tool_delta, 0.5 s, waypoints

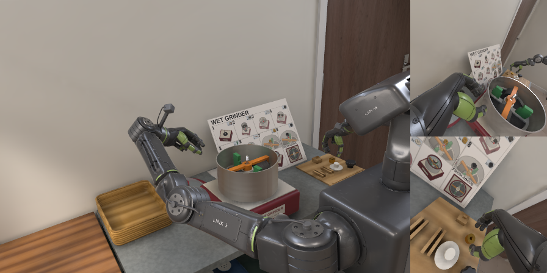R 507 691 1306, 1 100 -1, -49 1 87, 42, tips 15 19 124, 23 75 125, 6 76 125, -10 40 66, -22 39 60. L -59 486 1012, 74 67 -4, -6 0 -100, 27, tips 15 -26 124, 24 -67 126, 6 -67 125, -10 -40 66, -21 -39 60. Base. Camera 748, -3 40 92, 100 8 0

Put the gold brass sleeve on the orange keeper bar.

R499499532500500499501t500500500i500501500m500500500r500500500l500500500 L500500500500500500501t500500500i499499500m500500500r500500499l500500500 B500500500
